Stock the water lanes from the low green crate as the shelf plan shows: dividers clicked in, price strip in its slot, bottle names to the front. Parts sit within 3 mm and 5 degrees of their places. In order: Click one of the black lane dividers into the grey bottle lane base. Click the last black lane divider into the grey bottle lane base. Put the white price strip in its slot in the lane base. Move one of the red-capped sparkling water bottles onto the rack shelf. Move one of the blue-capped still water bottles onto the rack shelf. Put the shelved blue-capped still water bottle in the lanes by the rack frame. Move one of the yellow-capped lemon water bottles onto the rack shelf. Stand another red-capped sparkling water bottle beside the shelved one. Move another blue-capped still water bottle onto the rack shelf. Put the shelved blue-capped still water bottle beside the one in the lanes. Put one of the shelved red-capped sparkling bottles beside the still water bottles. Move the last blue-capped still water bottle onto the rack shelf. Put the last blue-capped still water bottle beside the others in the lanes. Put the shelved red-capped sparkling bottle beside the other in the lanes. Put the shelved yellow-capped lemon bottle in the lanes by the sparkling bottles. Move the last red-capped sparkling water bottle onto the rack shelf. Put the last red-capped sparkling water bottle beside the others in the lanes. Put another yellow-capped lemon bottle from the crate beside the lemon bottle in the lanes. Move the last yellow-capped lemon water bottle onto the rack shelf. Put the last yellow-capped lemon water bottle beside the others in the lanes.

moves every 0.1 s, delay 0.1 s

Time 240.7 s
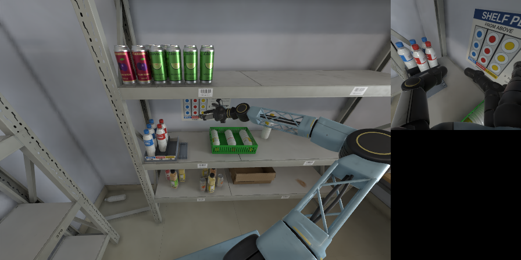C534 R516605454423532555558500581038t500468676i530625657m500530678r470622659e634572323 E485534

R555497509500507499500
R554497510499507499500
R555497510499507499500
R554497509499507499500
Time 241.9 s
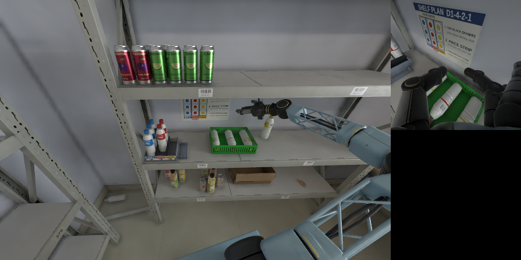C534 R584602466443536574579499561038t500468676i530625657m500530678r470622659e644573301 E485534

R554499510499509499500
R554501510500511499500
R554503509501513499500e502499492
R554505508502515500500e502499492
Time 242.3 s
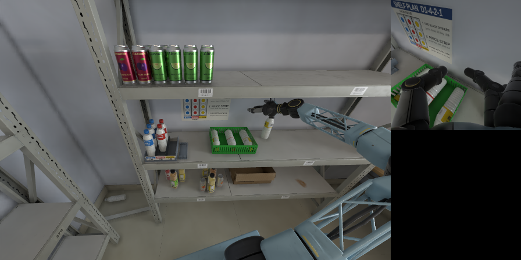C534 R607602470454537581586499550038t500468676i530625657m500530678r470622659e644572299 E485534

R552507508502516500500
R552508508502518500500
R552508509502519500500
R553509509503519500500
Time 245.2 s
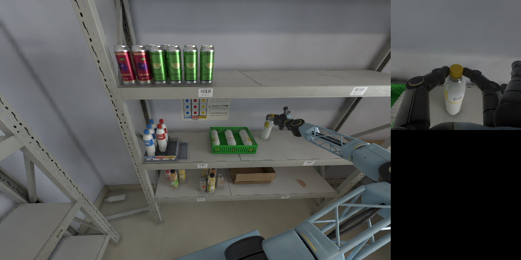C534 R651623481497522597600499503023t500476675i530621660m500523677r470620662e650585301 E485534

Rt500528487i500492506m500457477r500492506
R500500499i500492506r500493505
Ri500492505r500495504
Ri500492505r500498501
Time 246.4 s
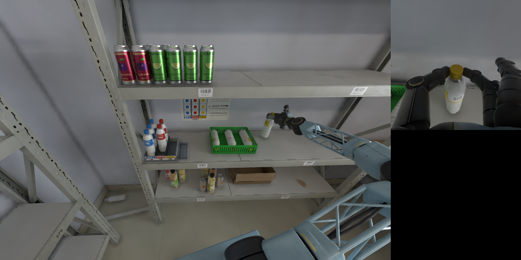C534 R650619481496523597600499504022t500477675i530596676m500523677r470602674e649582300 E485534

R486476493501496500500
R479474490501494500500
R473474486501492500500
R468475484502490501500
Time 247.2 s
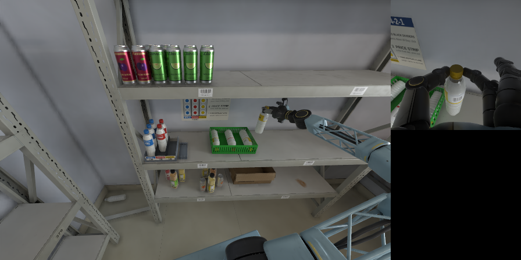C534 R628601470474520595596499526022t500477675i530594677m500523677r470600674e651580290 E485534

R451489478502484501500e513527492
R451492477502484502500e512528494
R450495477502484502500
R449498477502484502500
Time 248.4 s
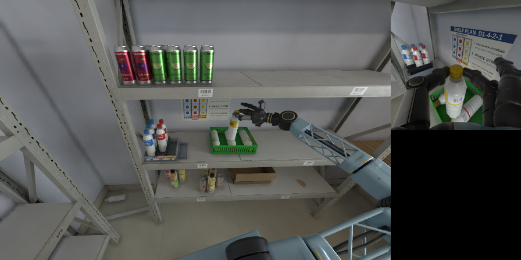C534 R565597442422515560561499579022t500477675i530594677m500523677r470600674e658603291 E485534

R448499478500483501500e496511525
R448501478500484501500e495511526
R448501478500484501500e494510527
R449503478500484500500e493512529
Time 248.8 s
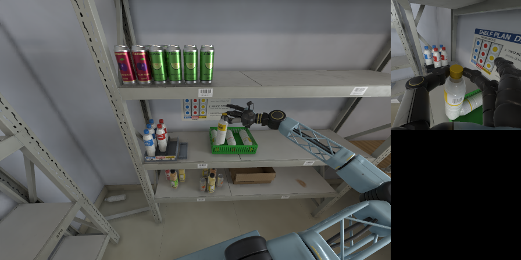C534 R543598432410514541542499591022t500477675i530594677m500523677r470600674e657608300 E485534

R449505478500484500500
R449507478500485500500
R449508478500485501500
R449509479500485500500
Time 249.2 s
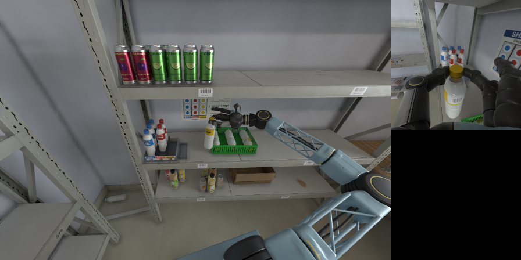C534 R522600423403514521521499598022t500477675i530594677m500523677r470600674e654612312 E485534

R450510479500485500500e484513537
R450508479500485500500
R449507479500485501500
R448505480500485500500
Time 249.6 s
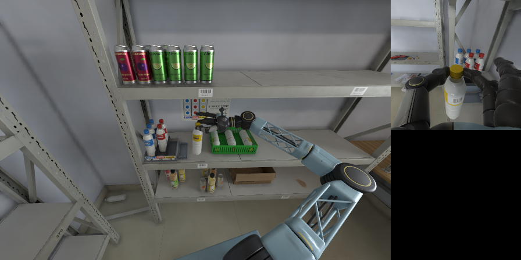C534 R502604414401514500500499600022t500477675i530594677m500523677r470600674e647616327 E485534

R448504481500485500500
R451503483500486500500e470506541
R455502484500487500500
R459501487500488500500
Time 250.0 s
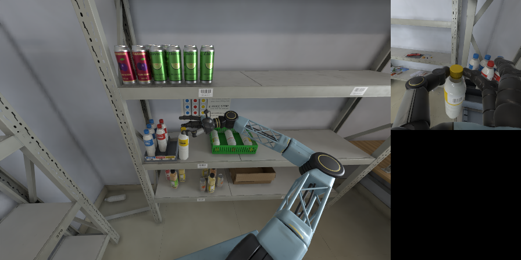C534 R483606407403514482482499598022t500477675i530594677m500523677r470600674e636618344 E485534

R463502489500489500500
R471502493500492501500
R480501495500495501500
R486500496500497500500
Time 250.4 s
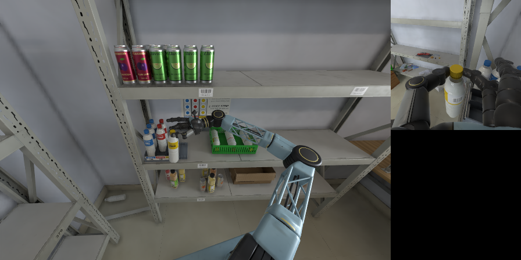C534 R467607402407514466466499594022t500477675i530594677m500523677r470600674e625619357 E485534

R490501498500497500500
R494500499
hold
hold
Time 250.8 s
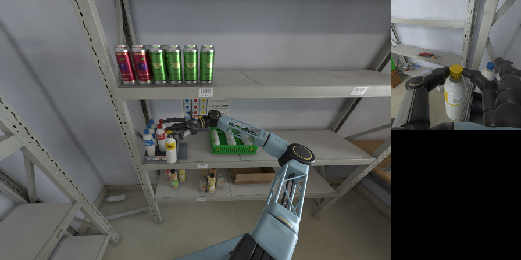C534 R463608401408514463463499593022t500477675i530594677m500523677r470600674e620619361 E485534

hold
hold
R498500501
R496500502500499499500e493502506
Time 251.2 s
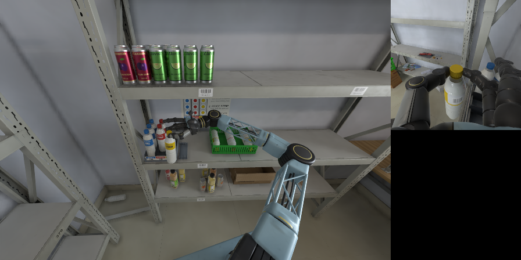C534 R463608401408514463463499593022t500477675i530594677m500523677r470600674e620619361 E485534

R494501504501499498500e491498507
R494500507501499498500
R492500511502498498500
R490502515502497497500
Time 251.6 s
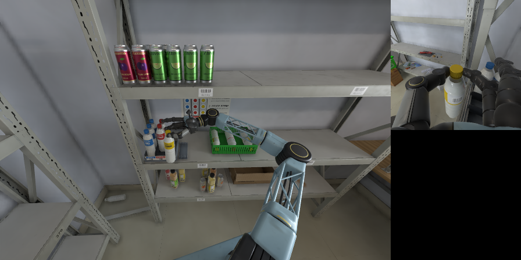C534 R461608404409516462461499592022t500477675i530594677m500523677r470600674e617619363 E485534

R490502520502498496500
R493500524502499495500
R494500529502499496500
R494501533502499496500
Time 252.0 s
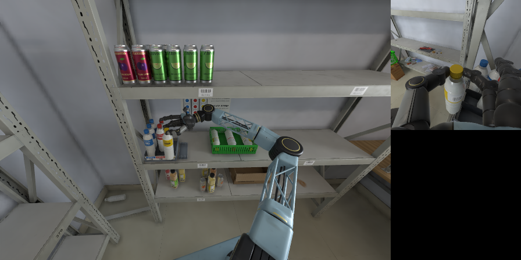C534 R458609412411523460458499591022t500477675i530594677m500523677r470600674e609614369 E485534

R494501536502499497500e474496515
R497499537502500498500e474498515
R498499538e474498514
R499499539500501499500e473499514
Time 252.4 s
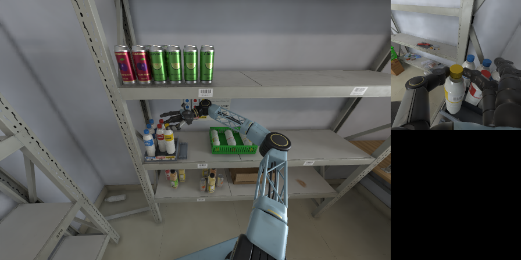C534 R456610427413527459457499590022t500477675i530594677m500523677r470600674e599612375 E485534

R498499539e471500514
R498500539e469500514
R498500536e470503513
R498499533
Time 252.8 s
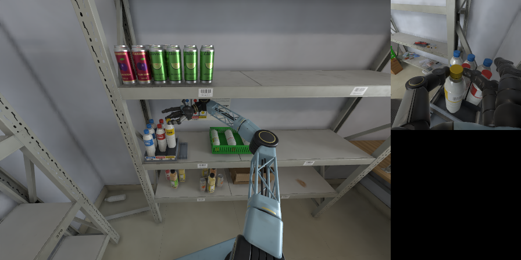C534 R456610441413527459457499590022t500477675i530594677m500523677r470600674e587612381 E485534

R499499530
R499499527
R499499521
R499499514
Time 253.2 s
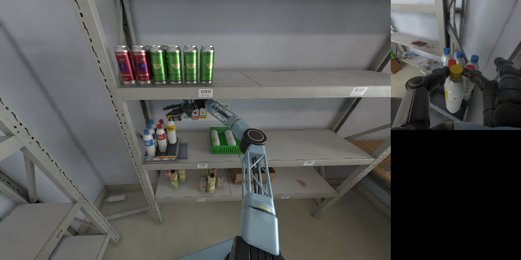C534 R455611454413527459457499590022t500477675i530594677m500523677r470600674e575613385 E485534

R499499509
R500498507
R500498504
hold
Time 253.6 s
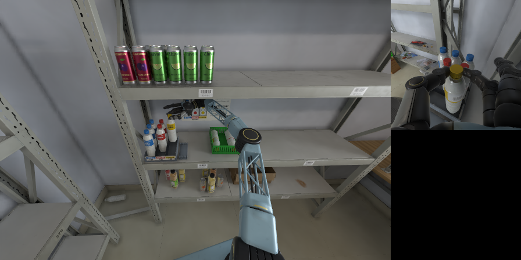C534 R455611459413527459458499591022t500477675i530594677m500523677r470600674e569613387 E485534

R500499500
hold
R500500500
R501505500500500501500
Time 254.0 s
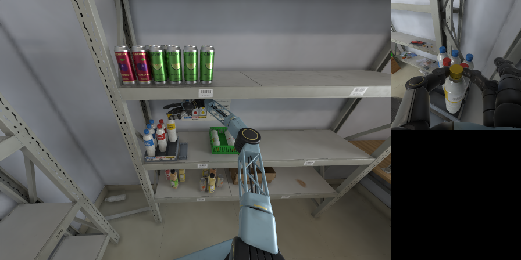C534 R455611460413527459458499591022t500477675i530594677m500523677r470600674e568613387 E485534

R502512500499500502500
R502517501
R502516501
R501513500499499502500
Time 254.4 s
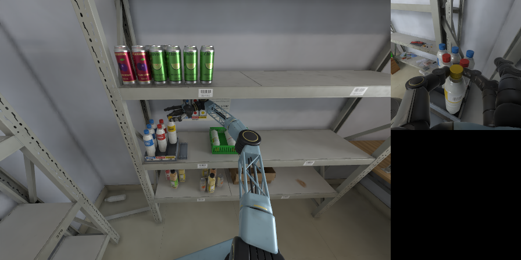C534 R455616460412525459458499591022t500477675i530594677m500523677r470600674e569616387 E485534

R502512500
R501511501499500502500e502512500
R501506500e502510500
R500503499
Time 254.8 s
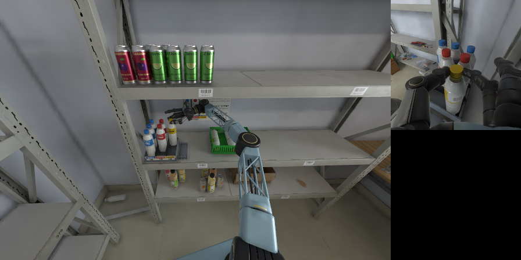C534 R456621461412522459457499590022t500477675i530594677m500523677r470600674e570620387 E485534

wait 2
R501501500
hold
R500501501
Rt500521491m500466485
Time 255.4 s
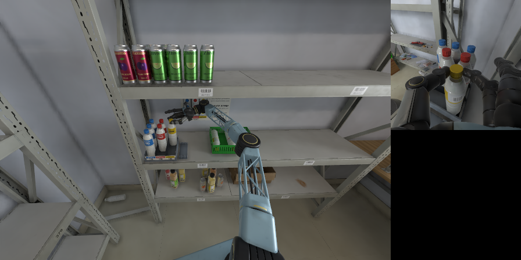C534 R456621461412522459457499590022t500477675i530594677m500523677r470600674e570621388 E485534

R499502501t500507497m500488496
Rt500499500m500500501
Rm500501500
hold
R500501500t500500499m500501500
Rt500498500m500502500
Rt500497500m500503500
Rt500497500
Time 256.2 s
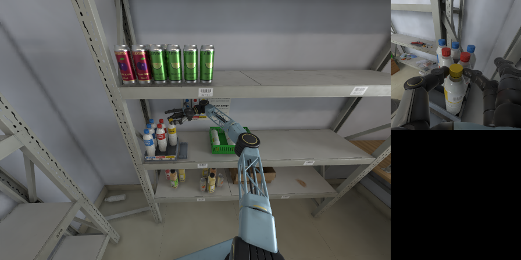C534 R456621461412522459457499590028t500474675i530594677m500525677r470600674e570621388 E485534

Rm500501500
Rt500498500i500509496m500501500r500507496
Rt500498500i500517491m500501500r500514491
Rt500498501i500517490r500518488
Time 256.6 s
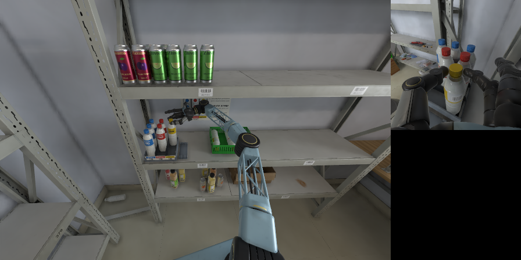C534 R456621461412522459457499590033t500471675i530598675m500527677r470603673e570621388 E485534

Ri500516489m500502501r500516488
Ri500514489r500511491
R500497500t500499500i500512491r500507494
R503482502i500508493
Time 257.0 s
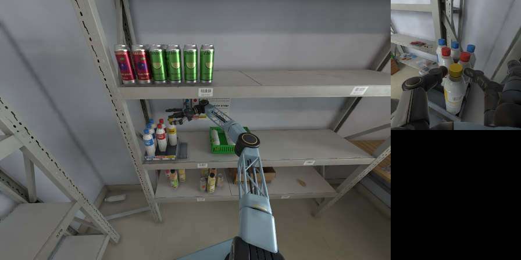C534 R456621461412522459457499590037t500469676i530618662m500529678r470621660e570621388 E485534

R508467503501500499500t500498500i500504496m500501500r500503498
R519467501503500495500
R529479498505500491500t500499500i500502499
R537495495507500487500i500501500r500501499
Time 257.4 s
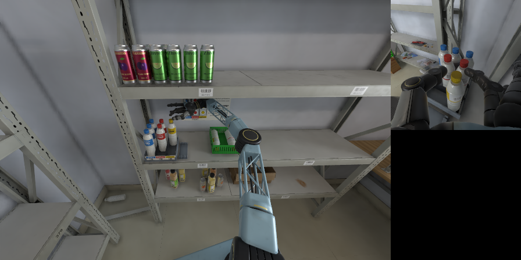C534 R459612461412525459457499590039t500468676i530623657m500530678r470624657e569614387 E485534

R540505492508500484500e527473487
R542511490508499483500i500499501e528475485
R543512491509499483500e526474485
R543513491510499483500
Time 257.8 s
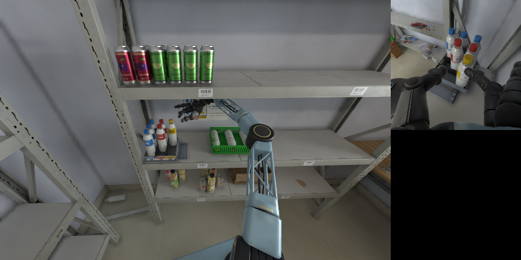C534 R478615458421549464457498590039t500468676i530625657m500530678r470623658e580604382 E485534

R545513490510498484500
R548513489511495487500
R550514489512491491500e527488483
R549514490513488495500e528498485
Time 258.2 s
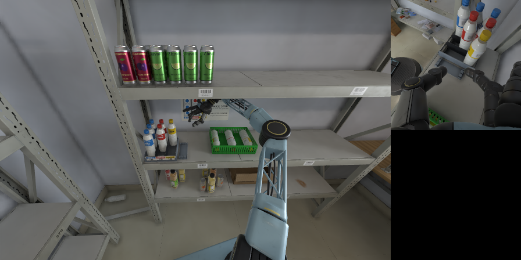C534 R497621454434569470453493588039t500468676i530625657m500530678r470623658e591593374 E485534

R548513491513486498500e527503486
R546513490512486499500e526504486
R545513490512486499500e526505485
R544513490512485500500e525505485
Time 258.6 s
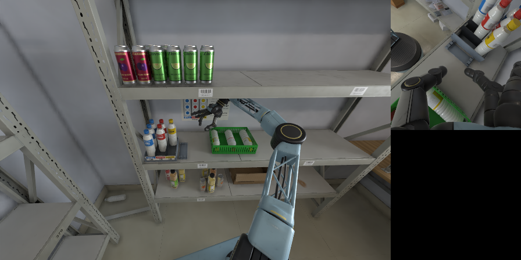C534 R516626450441576472437480575039t500468676i530625657m500530678r470623658e603593367 E485534

R545513491512485500500e525506485
R544513491512485500500e525507484
R545512490512486499500e525507483
R544512490512486499500
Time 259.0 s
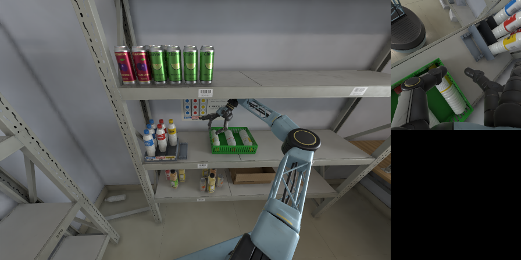C534 R535632446447581474423467555039t500468676i530625657m500530678r470623658e614597360 E485534

R544513490512486500500
R544513490512485500500e525510480
R545513490512485500500e524512481
R545513491512486500500e524511478
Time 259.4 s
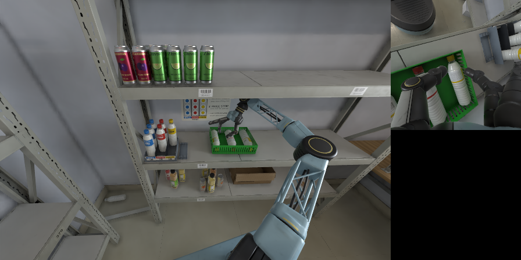C534 R553638442452585479414460532039t500468676i530625657m500530678r470623658e625600352 E485534

R546513490512486500500e524512477
R547513489512486500500e524512475
R544513490511487500500e521512478
R528509494507492499500
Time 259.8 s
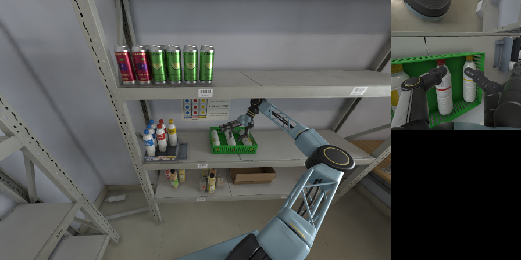C534 R573643438455588485411456507039t500468676i530625657m500530678r470623658e636605342 E485534

R511503498
R500500500500499499500
hold
hold
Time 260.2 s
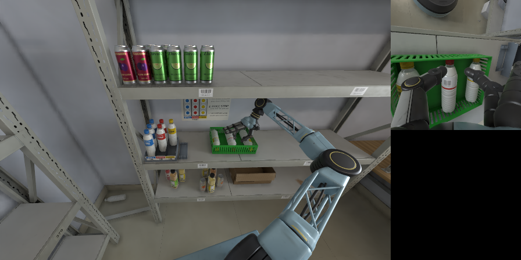C534 R578645437457589486410456500039t500468676i530625657m500530678r470623658e639607338 E485534

R500512500500500504500t500501500m500499500
R501525499500500508500t500503500i500499501m500495499r500501499
R503534499500500510500t500501500i500500499m500499500e511536494
R501532499500500509500i500500499r500502498e509534494
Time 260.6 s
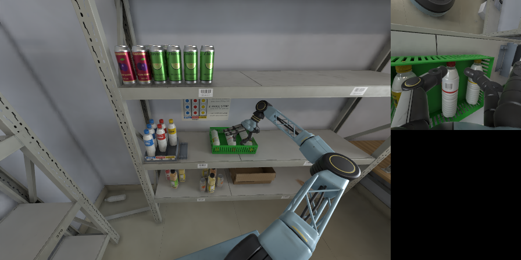C534 R578651437451586486413450500036t500469676i530624657m500528678r470623659e640612337 E485534

R496525499500500506500i500501499e505527498
R494519499
R492514500r500503497
R492514500
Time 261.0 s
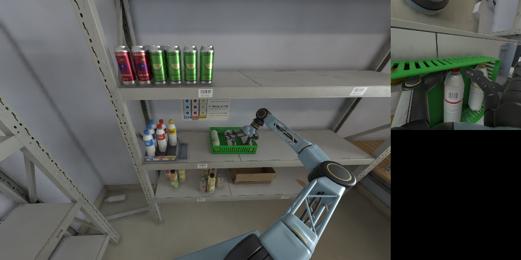C534 R577660437445582486417444500037t500469676i530625656m500529678r470623659e643623336 E485534

R492513500
R492513499
R494508499
hold
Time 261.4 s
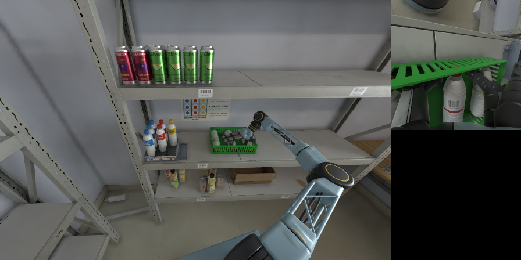C534 R573667437445582486417444500037t500469676i530625656m500529678r470622659e643625336 E485534

hold
Rt500501500m500498500r500502498
Rt500505500m500494500
Rt500508500m500491500
Rt500511500m500489500r500503497
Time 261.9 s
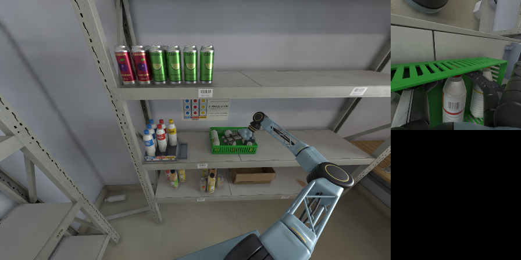C534 R573667437445582486417444500032t500471676i530625656m500526678r470621660e643626336 E485534

Rt500505500m500494500
Rt500509497i500497503m500483493r500502498
Rt500519491i500493506m500465482r500499501
Rt500527486i500493506m500456474r500495504
